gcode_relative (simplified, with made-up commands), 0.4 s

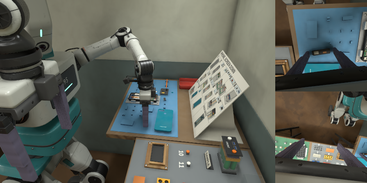R 292 -330 285, 0 0 -100, 0 100 0, 128. L 443 129 20, 0 0 -100, -8 100 0, 92. Base. Camera 522 -582 568, -14 86 -49, 99 14 -3

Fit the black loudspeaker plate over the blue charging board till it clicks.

T2 G91 G1 X-0.1 Y0.1 Z-1.9 A0.0 B0.0 C0.0 S70.2
